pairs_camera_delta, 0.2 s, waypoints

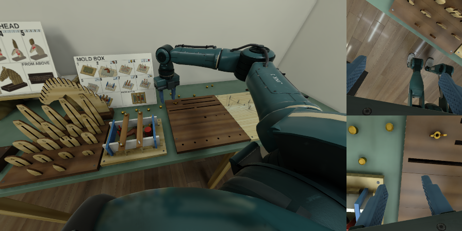R -28 -86 594, 1 73 68, 87 -34 35, 52. L -490 38 167, 0 73 68, 85 -36 38, 110. Base. Head -31 43. Camera 440, 0 -73 -68

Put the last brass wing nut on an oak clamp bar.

R: position x=+28 y=-30 z=+44 rotation rx=+0.2 ry=+5.0 rz=+4.6 | L: position x=+0 y=+0 z=+0 | base forward=+0 left=+0 turn_left=+0.0 | head pan=+0.1 tilt=+0.0
